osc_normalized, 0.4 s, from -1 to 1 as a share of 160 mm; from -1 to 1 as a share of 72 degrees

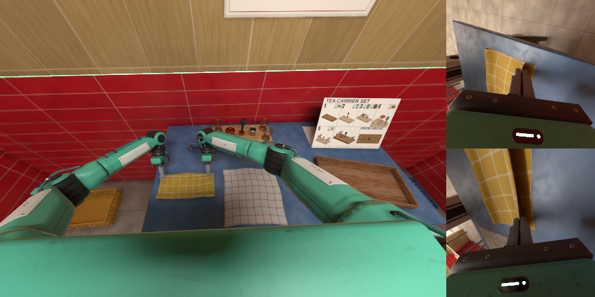R 513 61 29, -56 0 -83, 83 0 -56, 2. L 512 305 27, -55 -1 -84, 84 1 -55, 2. Base. Camera 131 -1 751, 60 -3 -80, -4 -100 0

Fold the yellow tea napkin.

[0.001, 0.000, -0.005, 0.000, 0.000, 0.000, 0.45, 0.008, -0.001, -0.002, -0.001, 0.002, 0.000, 0.46, 0.000, 0.000, 0.000]
